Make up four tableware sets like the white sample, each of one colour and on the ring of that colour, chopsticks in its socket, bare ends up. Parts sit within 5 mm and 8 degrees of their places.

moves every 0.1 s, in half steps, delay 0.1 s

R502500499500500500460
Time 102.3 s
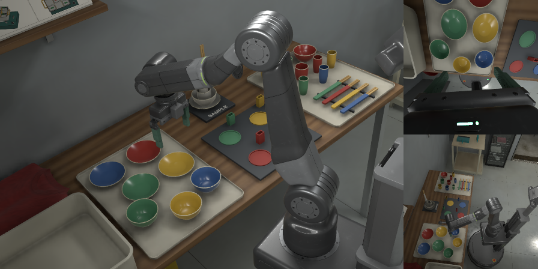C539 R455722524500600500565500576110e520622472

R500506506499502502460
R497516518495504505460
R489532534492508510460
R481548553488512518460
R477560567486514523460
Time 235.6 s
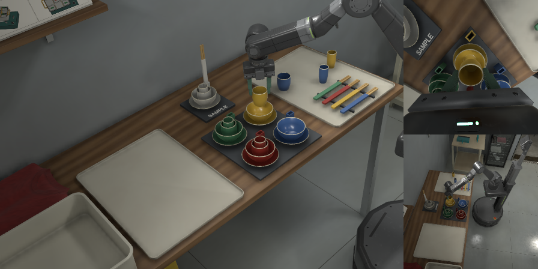C539 R528757615501600500600499500056e602653581

hold
hold
R502514499
R502534499
R502550499
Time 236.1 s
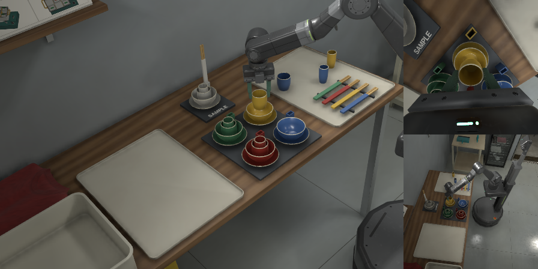C539 R528761614500600500600499500056e600655581

R502556501
R502544501
R502526501
R502510499
hold
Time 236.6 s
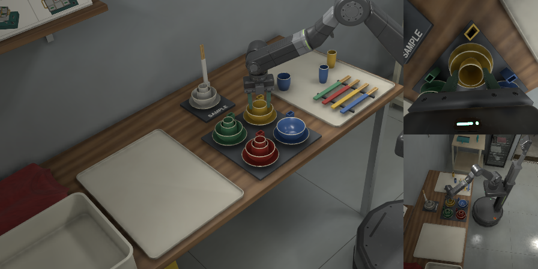C539 R528771614500600500600500500056e597659582

hold
R502500499499500502513
hold
R502500501500500500500
hold
R502498499
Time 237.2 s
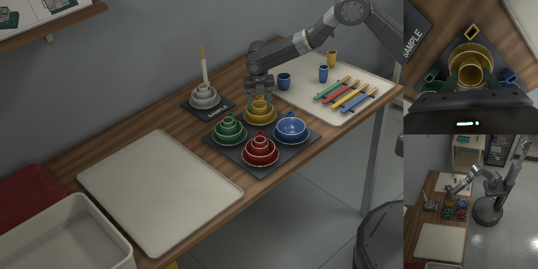C539 R528771615500600500600500500069e597659582

hold
R504490499
R502476501
R506464507
R513460517
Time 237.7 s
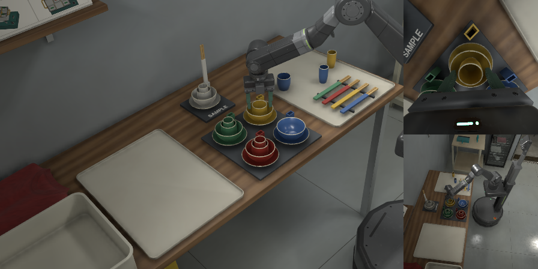C539 R528768615500600500600500500069e599657582

R525468537500502500505
R538484562
R547496580
R553502585
R555506586
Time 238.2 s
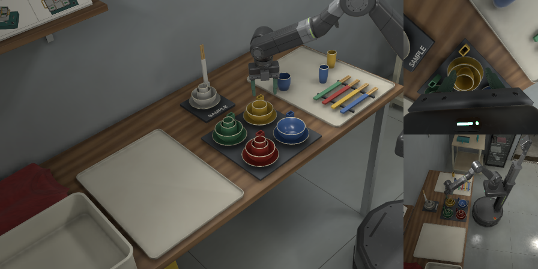C539 R536763629500600500600500499072e604654591

R553506587
R553506587
R553506587
R553506585
R549506580
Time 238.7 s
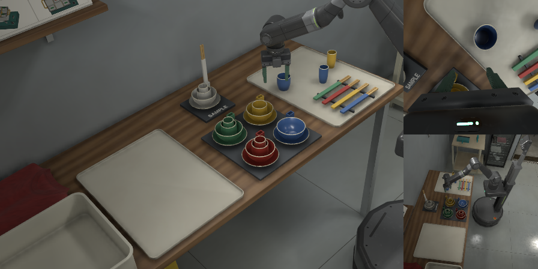C539 R552765655500600499600500499074e609655604

R541504565
R527502544502500501500
R515500525
R508500508
hold
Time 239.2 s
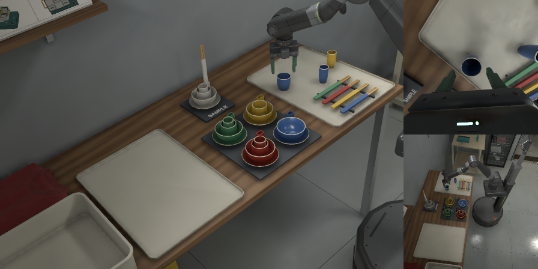C539 R558766666499600500600501499074e612656610

hold
hold
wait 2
R499498498
hold
hold
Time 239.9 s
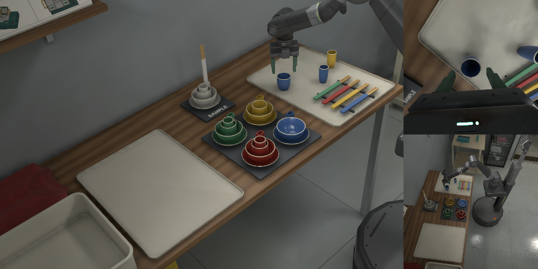C539 R558766666500600500600501499074e612656610

R501500498
hold
R502502499
R502516501
R502532501499498498500
R502538499
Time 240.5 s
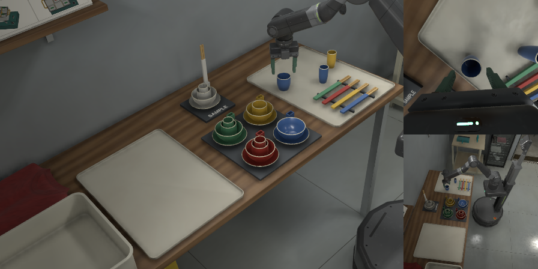C539 R558770666500600500600500499074e610658611

R502534499500500500500
R503522497
hold
hold
R500498500501500502472
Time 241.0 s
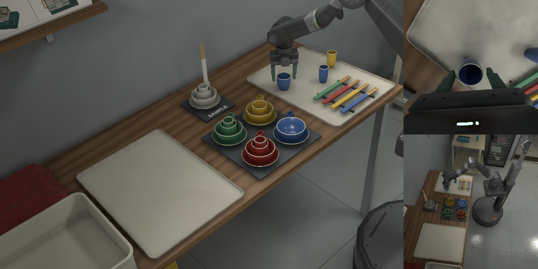C539 R558775666500600500600500499074e609661612

hold
R502498499500500500500
hold
hold
hold
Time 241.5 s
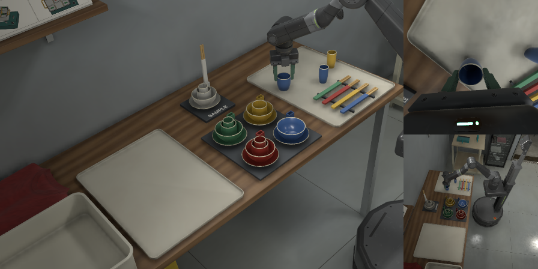C539 R558775666500600500600500499056e609661612

R502496499
R502484499
R501468496
R500454477
R498450455
R497456428
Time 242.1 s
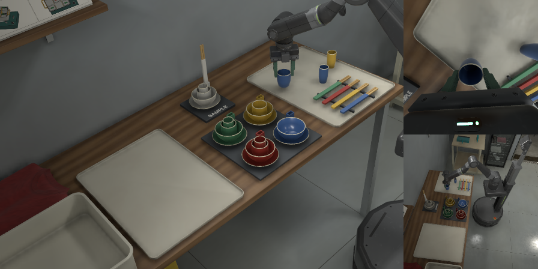C539 R558767661500600500600500499056e612655607

R496468410
R495476400
R497480397
R497482397
R497484399
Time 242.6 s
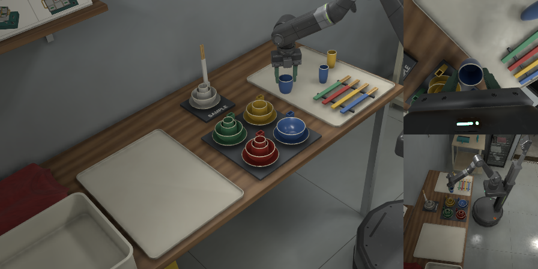C539 R556761635500600500600500499056e615644592

R495484400
R495482398
R497482397
R497484399
R495484400
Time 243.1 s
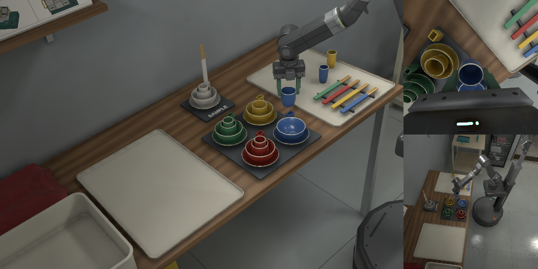C539 R555757608500600501600500499056e618638577

R495484400
R497488405
R497496416
R499510444
R500518471
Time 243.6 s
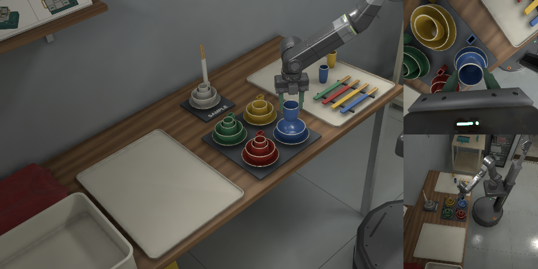C539 R553755584500600501600500499056e620636566

R502514491
hold
R502498501
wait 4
R504498501
hold
hold
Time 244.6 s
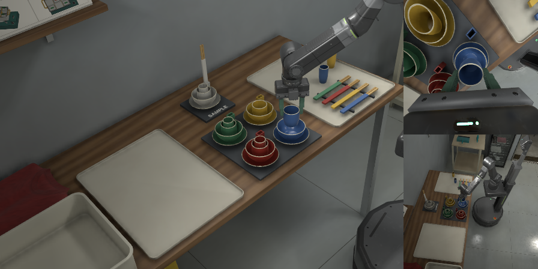C539 R553757583500600500600500499056e619636565

R502496501
hold
R502506501
R504524499
R504540499
R502552499
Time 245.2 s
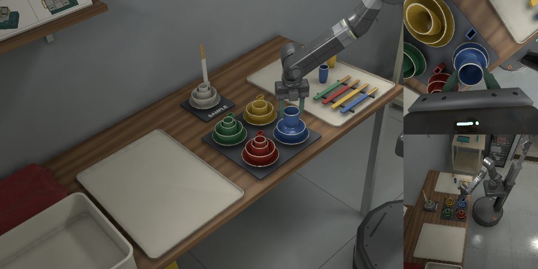C539 R553762583500600500600500499056e616638565

R502550499498500501500
R502536499
R504518501
hold
hold
